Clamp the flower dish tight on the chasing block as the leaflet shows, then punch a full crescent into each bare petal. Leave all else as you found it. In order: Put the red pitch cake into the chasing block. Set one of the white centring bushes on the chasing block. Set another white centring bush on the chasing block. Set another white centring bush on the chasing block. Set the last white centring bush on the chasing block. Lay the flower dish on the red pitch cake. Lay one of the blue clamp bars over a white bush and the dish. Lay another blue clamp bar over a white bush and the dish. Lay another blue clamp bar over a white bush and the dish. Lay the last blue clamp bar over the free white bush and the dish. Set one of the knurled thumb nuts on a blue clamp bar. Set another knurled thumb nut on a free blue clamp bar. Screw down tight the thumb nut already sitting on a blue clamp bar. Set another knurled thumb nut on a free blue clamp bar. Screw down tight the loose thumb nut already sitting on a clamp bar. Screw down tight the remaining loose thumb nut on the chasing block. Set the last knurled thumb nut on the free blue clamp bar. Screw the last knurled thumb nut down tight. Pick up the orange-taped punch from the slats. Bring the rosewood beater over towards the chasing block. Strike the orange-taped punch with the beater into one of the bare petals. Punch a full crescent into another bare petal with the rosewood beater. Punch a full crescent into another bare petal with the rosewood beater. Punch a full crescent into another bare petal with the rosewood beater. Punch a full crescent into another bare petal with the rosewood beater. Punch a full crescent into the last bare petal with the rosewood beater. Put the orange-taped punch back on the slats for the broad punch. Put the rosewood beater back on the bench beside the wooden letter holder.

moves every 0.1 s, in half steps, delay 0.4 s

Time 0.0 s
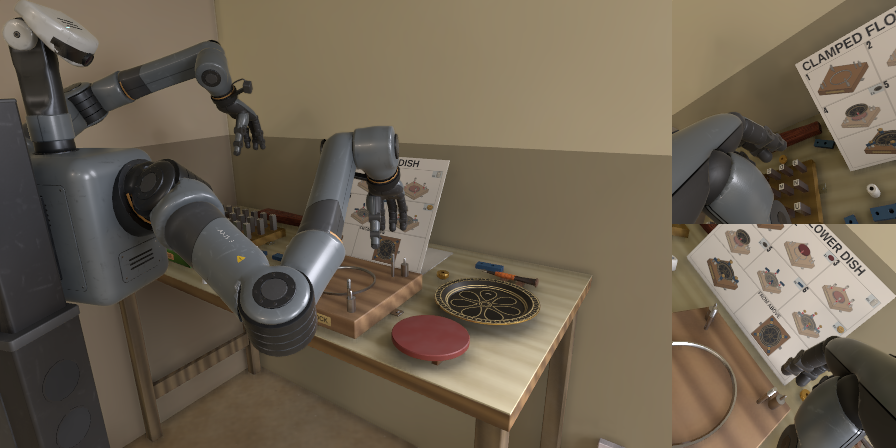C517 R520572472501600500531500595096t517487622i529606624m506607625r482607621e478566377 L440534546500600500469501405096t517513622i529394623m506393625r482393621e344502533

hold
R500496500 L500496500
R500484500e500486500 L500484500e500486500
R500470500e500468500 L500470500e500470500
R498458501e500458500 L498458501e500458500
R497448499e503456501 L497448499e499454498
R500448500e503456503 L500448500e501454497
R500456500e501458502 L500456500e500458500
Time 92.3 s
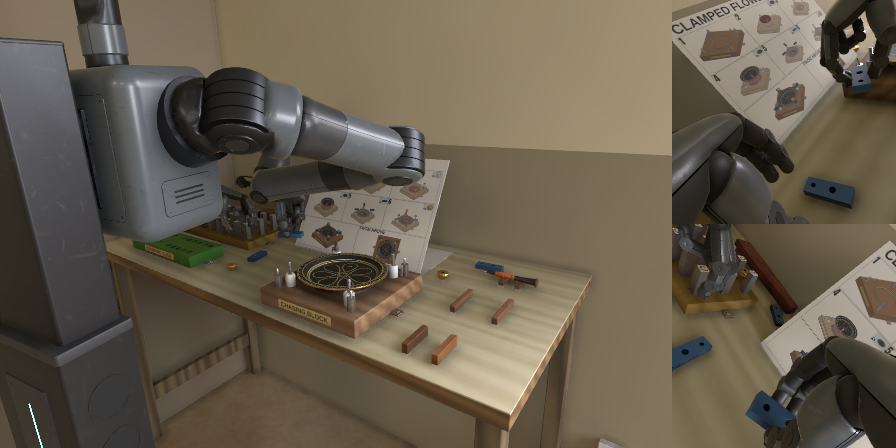C517 R465587529500600501518499598019t517530623i525566624m506565624r487542557e525529446 L426592562516596477403511477042t517483624i526425625m506423625r487460567e322534517

R543494411498438501500e510408414 L529522481521552505500t500501500i500499500m500500501r500500501
R540494414498440501500e498408433 L523516486517540505500i500499500r500500501
R539492423500444500500e490410453 L512508492510522503500t500501500
R536494432498452501500e487430464 L503504497
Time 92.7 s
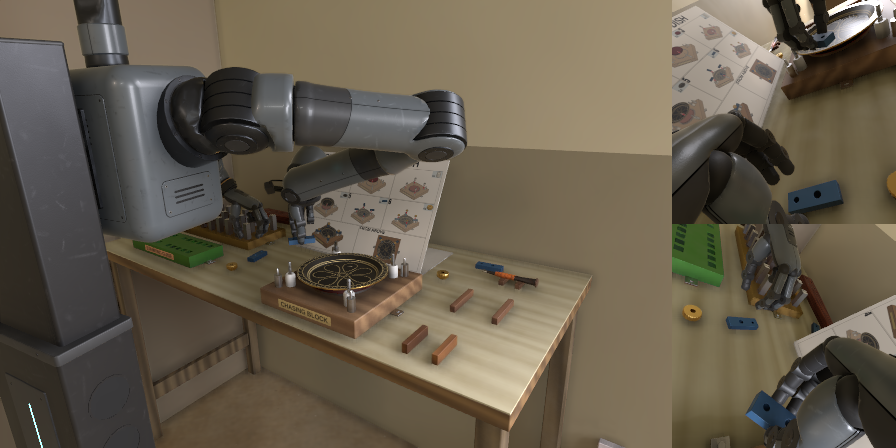C517 R474586511500600501472499596019t517530623i525566624m506565624r487542557e536515423 L434597558504599491403506524038t517481623i526426624m506425624r487460566e334539522

R533494436498454501500 Lm500500499
R531496432498452501500
R533494431498450501500
R537492425498446501500
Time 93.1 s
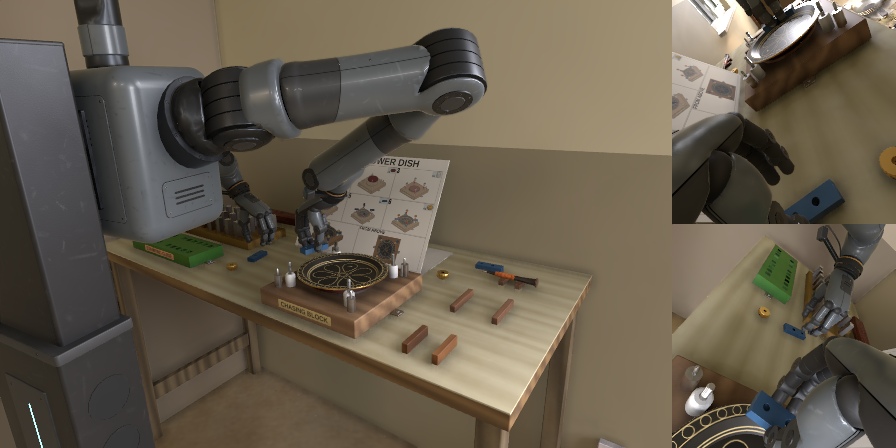C517 R482585493500600501434499575019t517530623i525566624m506565624r487542557e536496407 L438600556500600500412500547040t517482623i526426624m506425625r487460567e342541526

R539492417498440501500
R540492414498438501500
R540492414496438501500
R537494425496446499500
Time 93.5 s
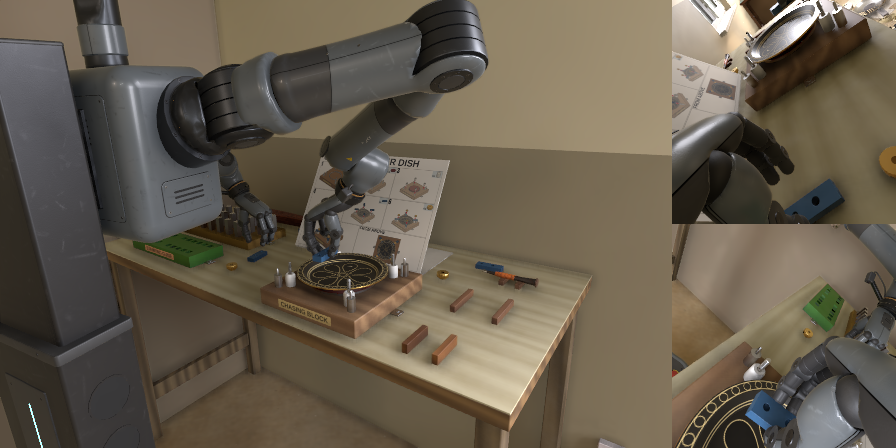C517 R489584479500600501412500547019t517530623i525566624m506565624r487542557e533489399 L438601556500600500412500547040t517482624i526426625m506425624r487460567e342541526

R530496441497458499500
R519498464498474501500
R507498485
R503498497497498499500
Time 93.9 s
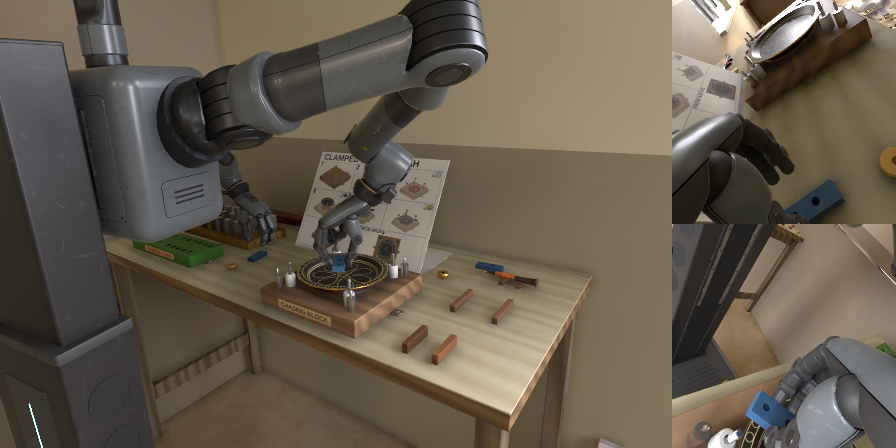C517 R498582461499600501400499504019t517530623i525566624m506565624r487542557e531487390 L438601556500600500411500547040t517482624i526426625m506425624r487460567e342541526

hold
Lt500498500i500501500m500501500
R500502500498500501500 L500504500t500497500
R500506500498498501500 L500508500t500493499i500503500m500503500r500500498
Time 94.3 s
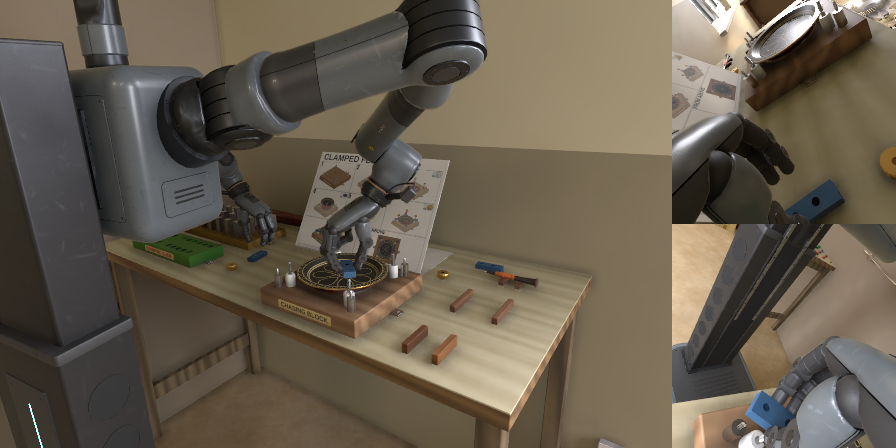C517 R501582454499600500401499489019t517530623i525566624m506565624r487542557e529486387 L438601556500600500411500547040t517482624i526426625m506425624r487460567e342541526

R500510500 L500510500t500499500i500499500m500499500r500500499
R501510502 L498512501t500495499i500503500m500502500
R500508500 L498512501t500502500i500501500m500501500r500500501
R500508500499498498500 L500512500i500501500
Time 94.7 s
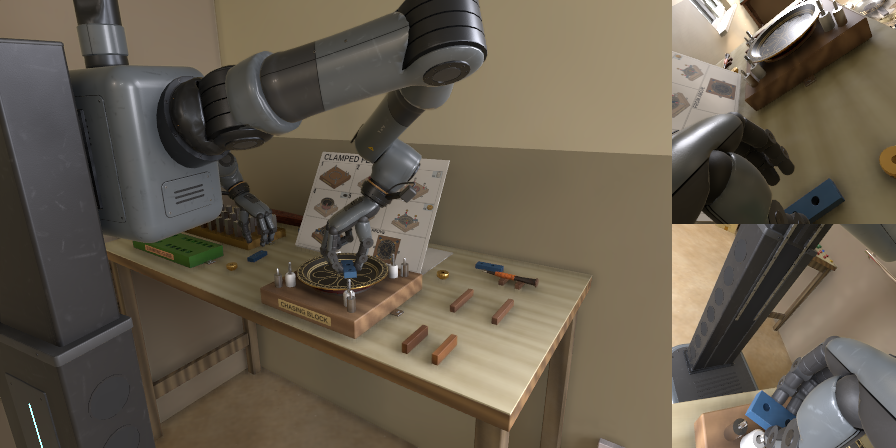C517 R501582454499600499401499488019t517530623i525566624m506565624r487542557e529486388 L438601556500600500411500546037t517480624i526426624m506426624r487460567e342541526

R500508500 L500510500
R500506500 L500510500
R500506500 L500512500
R500506500 L500512500
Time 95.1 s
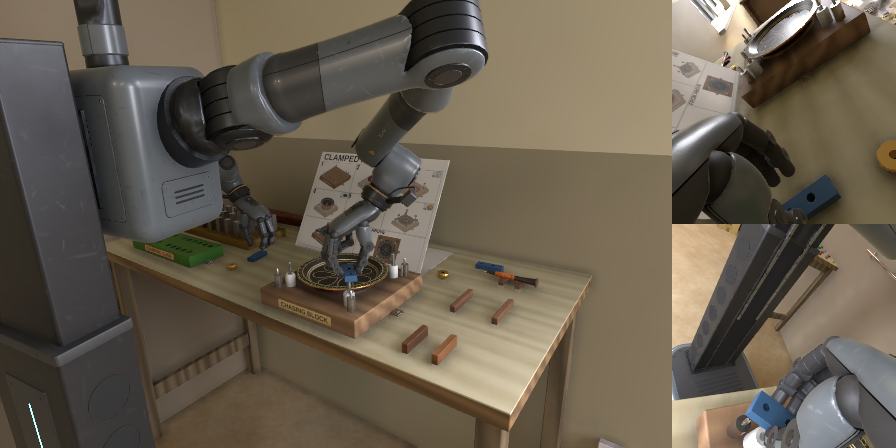C517 R501584454500600499401499487019t517530623i525566624m506565624r487542557e530487389 L438604556500600500411500546032t517477623i526428624m506428624r487460566e342542525

R500506500498498501500 L500510500
R500506500 L500510500
R500506500500500500500 L500512500
R500506500 L500512500
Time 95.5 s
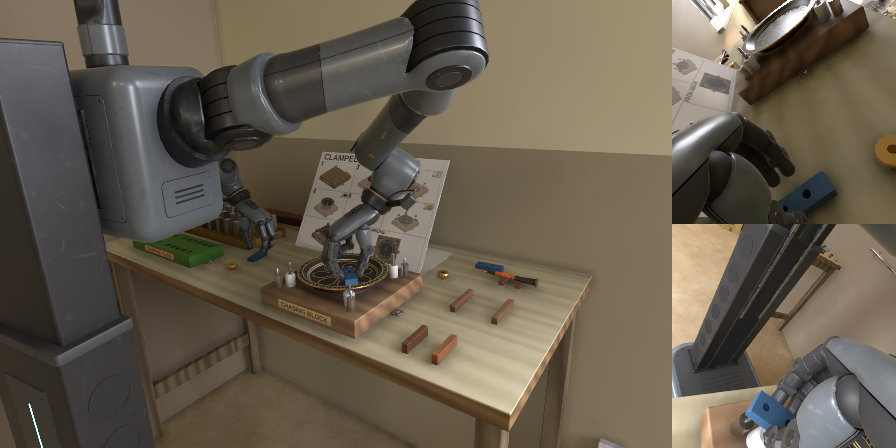C517 R501586454500600499401500487019t517530623i525566624m506565624r487542557e531488390 L438606556500600500411500547034t517479623i526428625m506428624r487460567e343543525

R499506498 L498510501
R500506500 L498510501
R500506500 L500510500
R500508500
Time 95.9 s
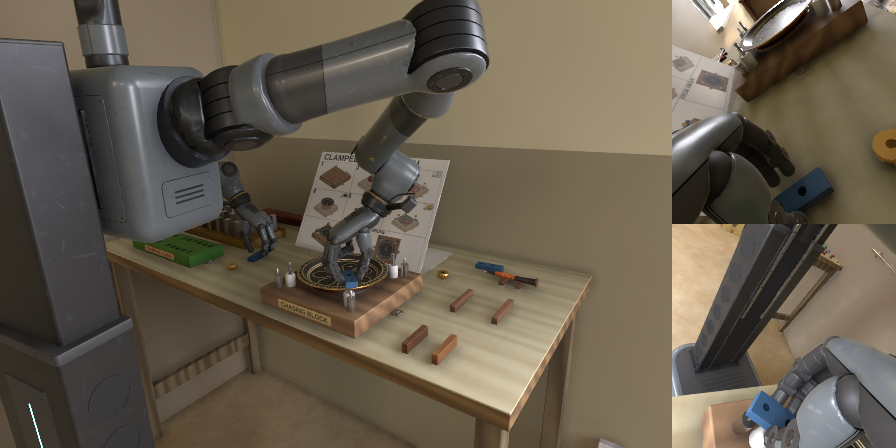C517 R501588455500600498401500486019t517530623i525566624m506565624r487542557e531488392 L438609556500600500411500546034t517479623i526428625m506428624r487460567e344544525

R499510498 L500502500
R499510498
R500510500
R500512500
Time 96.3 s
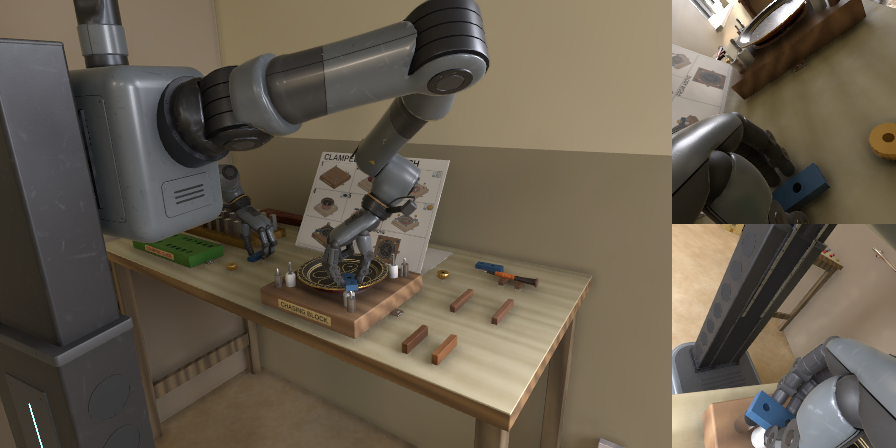C517 R501589454500600498401500486019t517530623i525566624m506565624r487542557e532489392 L438611556500600500411500547034t517479623i526428625m506428624r487460567e344545524

R500512500e503498514
R500510500e503498514
R500508500e502502506
hold
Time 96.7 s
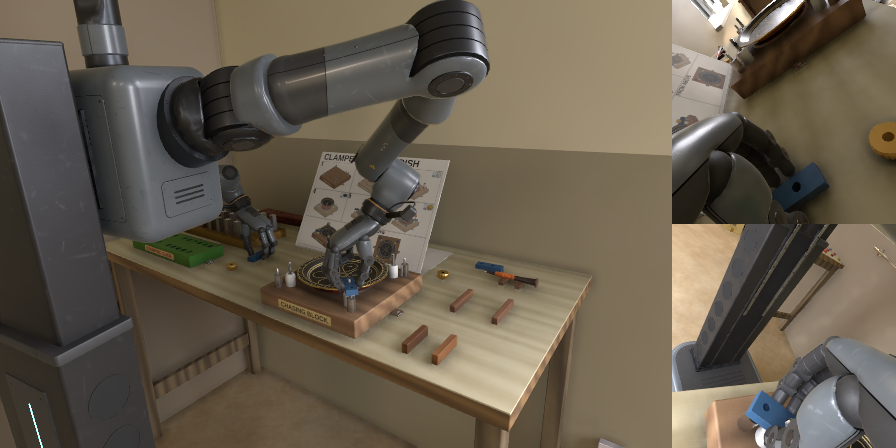C517 R501592454500600498401500486019t517530623i525566624m506565624r487542557e532490393 L438611556500600500411500546034t517479623i526428625m506428624r487460567e344545524

hold
hold
R500502500t501507498i500496499m500497499 Lt500496500i500505500m500505500
Rt500499500i500499500m500499500 Lt500490500i499510500m500510500
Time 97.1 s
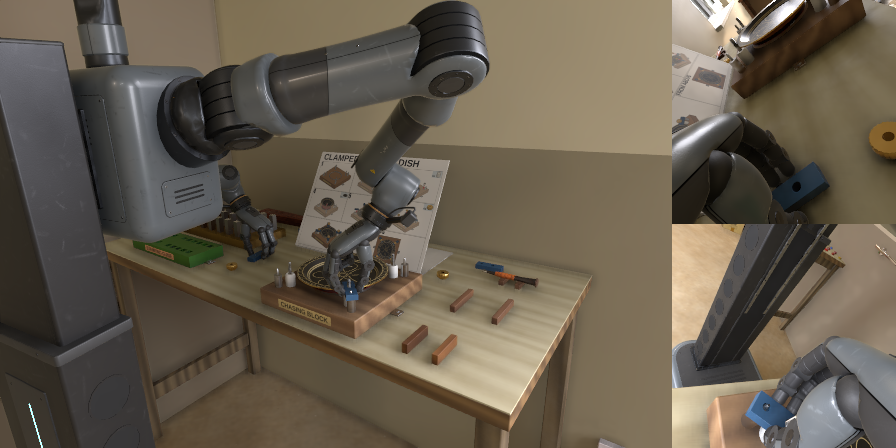C517 R501594454500600498401500486019t517530623i525566624m506565624r487542557e533490395 L438611556500600500411500546034t517479623i526428625m506428624r487460567e344545524

R500500500i500501500m500501500 Lt500498500i500501500m500501500
Rt500499500i500502500m500502500 Lt500493499i500503499m500502499r500500498
Rt500499500i500503500m500503500 Lt501489497i500504498m500503498r500500497
Rt500498500i500503500m500503500 Lt501486497i499507498m500507498r500500497
Rt500493500i501505500m500505500r500499504 Lr500500497
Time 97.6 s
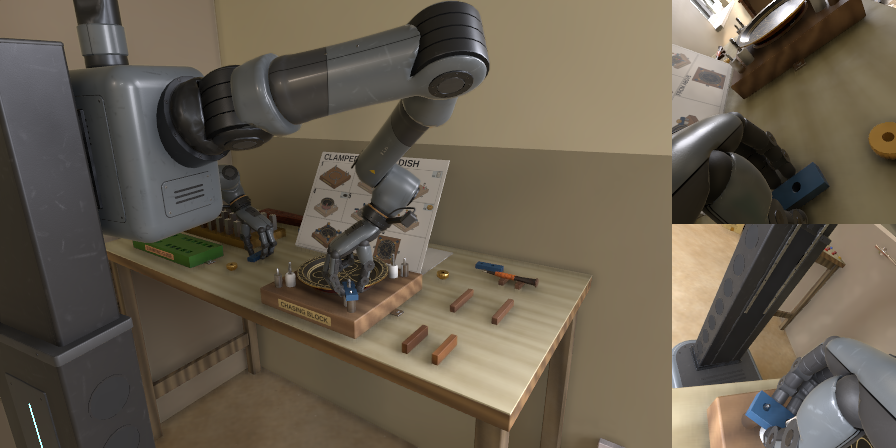C517 R501594454500600498401500486020t517529623i525566624m506566624r487542557e533490395 L438611556500600500411500546026t517475623i525432625m506432624r487460567e344545524

Rr500498506 Lt501490498r500500497
Rm500503500r500498506 Lt501489497i499507499r500500497
Rr500499506 Lt501488497r500500497
Li499508498m500507498r500500497
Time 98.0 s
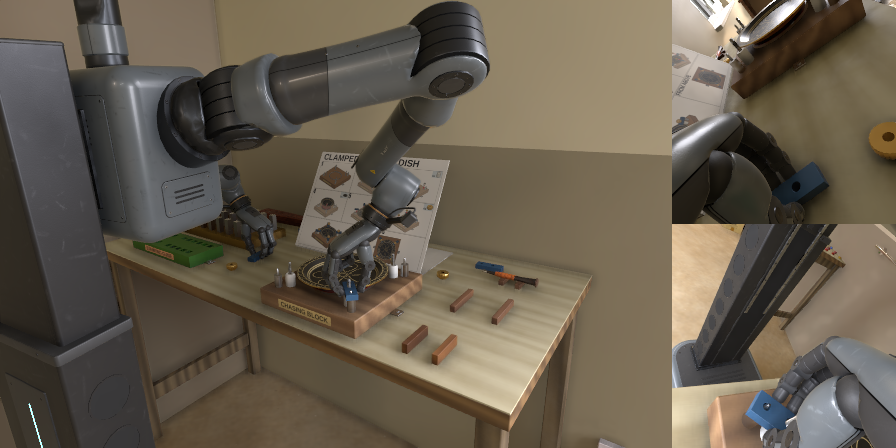C517 R501594454500600498401500486025t517527623i526569624m506569624r487542557e533490395 L438611556500600500411500546020t517470623i525434624m506434623r487460564e344545524

L499500498t501487496
Rr500500501 Lr500499498
Rr500500501
hold
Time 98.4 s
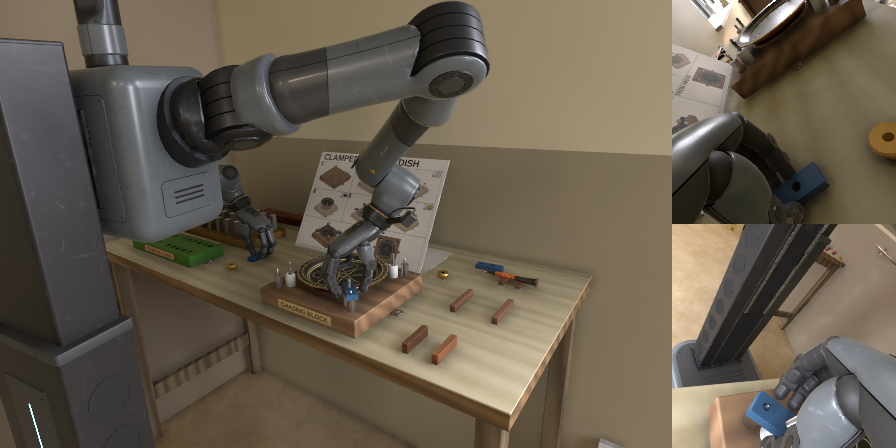C517 R501594454500600498401500486035t517521623i526573624m506573624r487540563e533490395 L438611556500600500411500546019t517470623i525434624m506434624r487460560e344545524

Lr500499499
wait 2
R500468500 L524486485500492500500
R503438501500502500500t500498500i500502500m500502500 L550474468500486500500
R519434506500512500500 L571462454502480499500
R536446513500526500500 L581456446502476499500
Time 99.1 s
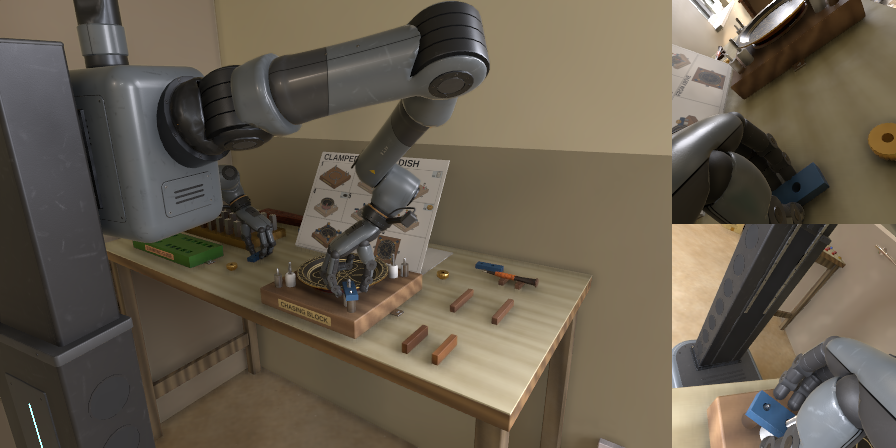C517 R501594454500600498401500486036t517521623i526573624m506573624r487540567e533490395 L438611556500600500411500546019t517471623i525435624m506435624r487458557e344545524

R546466518500544500500 L586454444499476498500
R545484520500558500500 L586456444500476500500
R547494520500564500500 L586454444500474500500
R550498521500566500500 L585454445499474498500
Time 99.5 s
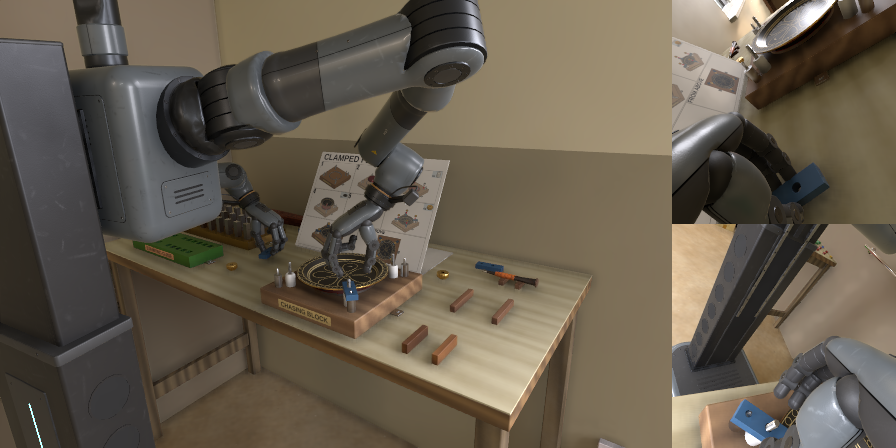C517 R504583456500600498400500492039t517519623i526575624m506574624r487540567e530487390 L449605549500600501407499536019t517471623i525435624m506435624r487458557e346546525

R555500525502566499500 L583454446499474498500
R564504533502566499500 L584456443500476500500
R571510541500564500500 L586456444500476500500
R576514548499564498500 L583458448500476500500
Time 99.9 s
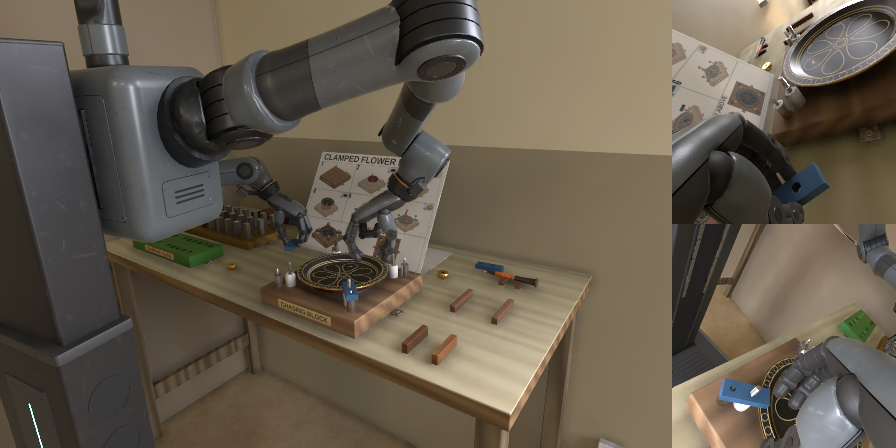C517 R514579460500600498406500535039t517519623i526575624m506575624r487540567e527485383 L468596537500600500402500518019t517471623i525435624m506435624r487458557e356548525

R581518556501564497500 L570464457499478498500
R585520561501562497500 L549472466499484498500
R584524564501558497500 L526484483
R583526566501556497500e524512555 L509494495502498499500
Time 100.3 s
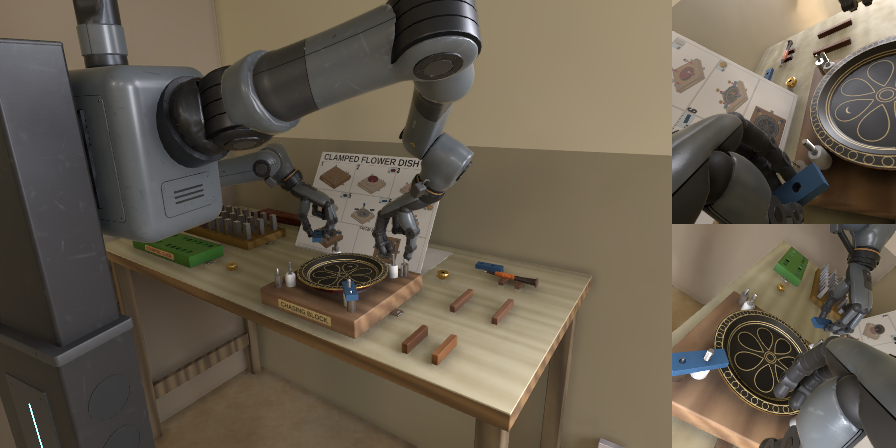C517 R528581468498600498434500575039t517519623i526575624m506575624r487540567e526485381 L486586525500600500400500499019t517471623i525435624m506435624r487458557e371551524

R583526568501552497500e524514564
R584526570501548497500e522516569
R581530567501546497500
R582528571501546497500
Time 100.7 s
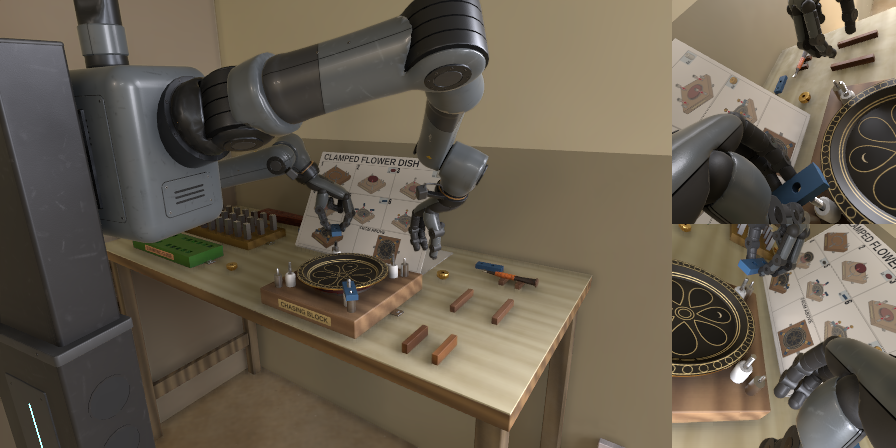C517 R546585481498600499474501597039t517519623i526575624m506575624r487540567e530488388 L496581519500600500401500490019t517471623i525435624m506435624r487458557e383552522

R582530571501546497500
R584530570501544496500
R584528570499544496500
R581528569499544498500e493550594
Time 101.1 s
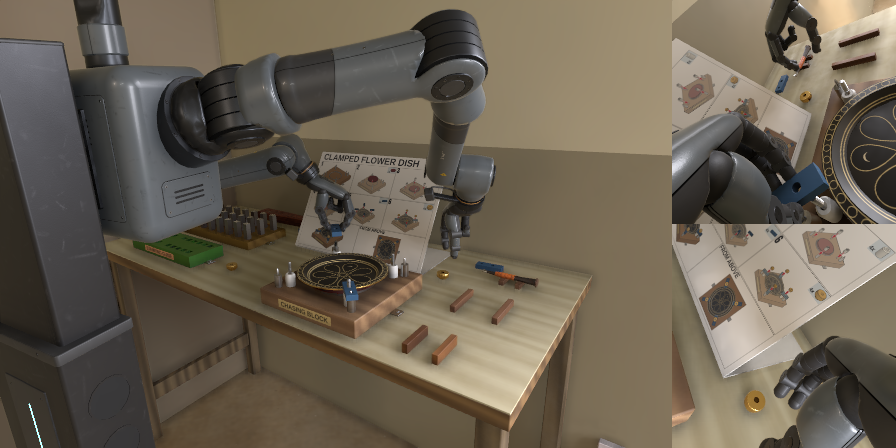C517 R564591496498600500510501599039t517519623i526575624m506575624r487540567e535491403 L496581519500600501401501490019t517471623i525435624m506435624r487458557e383552522

R569524558501536497500e487546583
R554518545501528496500
R529510524499516496500
hold
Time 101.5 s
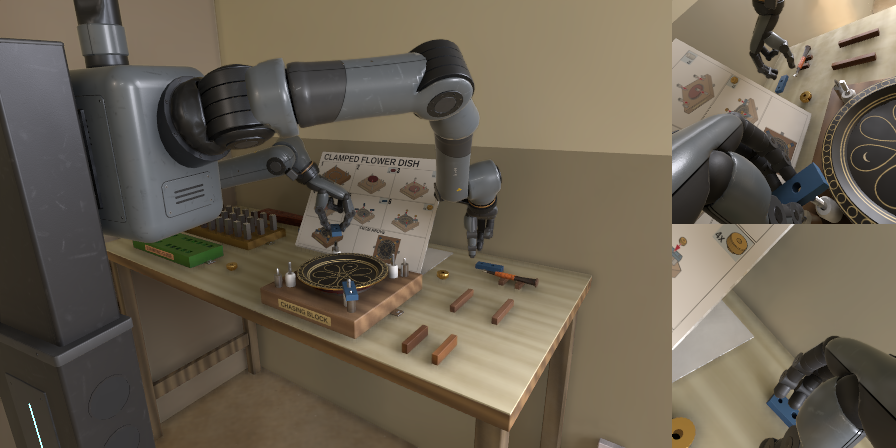C517 R581598511498600500543501590039t517519623i526575624m506575624r487540567e536498422 L496581519500600501401501490019t517471623i525435624m506435624r487458557e383552522

R503500501
hold
hold
Rt500502500i500498500m500498500
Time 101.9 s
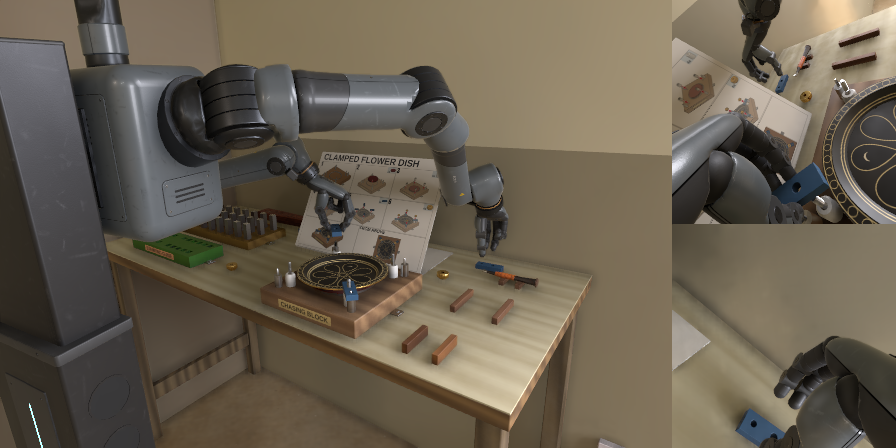C517 R591601519498600500558501581039t517519623i526575624m506575624r487540567e533506436 L496582519500600501401501490019t517471623i525435624m506435624r487458557e383552522

R500504500t500503500i500499500m500499500 L498502501
R499508498t501508499i500497499m500497499r500501498 L498506501498500501500
R499510498t500501500i500499500m500499500r500501500 L500510500
R500512500502500499500t500505500i500497500m500497500r500500499 L500508500
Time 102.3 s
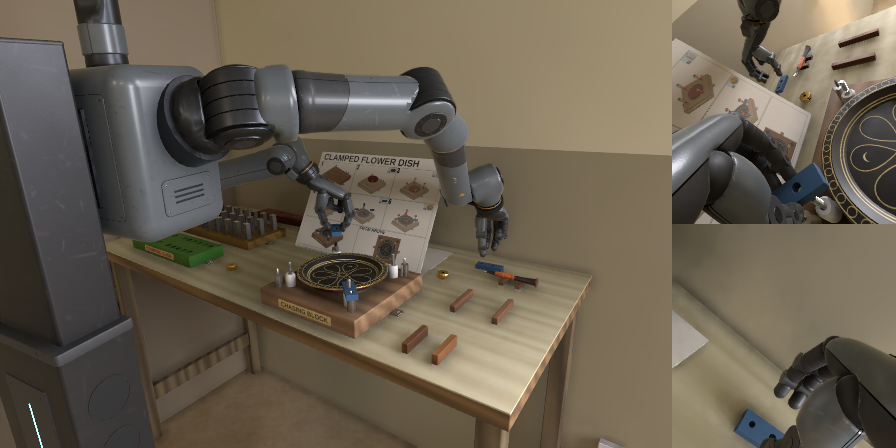C517 R591601519499600500558501581039t517519623i526575624m506575624r487540567e533507436 L496582519500600501401501490019t517471623i525435624m506435624r487458557e383552522

R501512502t500497501i500500501m500500501r500500501 L499508498t503486497r500499499
R501510502 L497508499
R498510501499498498500r500500501 L500508500
R500510500 L500506500
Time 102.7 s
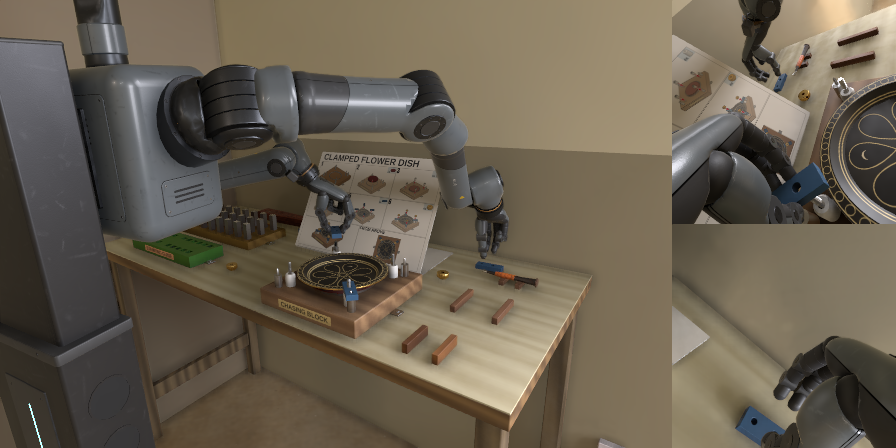C517 R591603519499600500558501581032t517524623i526572624m506572624r487541566e533508437 L496583519500600500401500490019t517471623i525435624m506435624r487458557e383552522

R500512500500500500500 L500506500
R500512500 L500506500
R500510500 L500506500t501486496
R500510500 L497506499
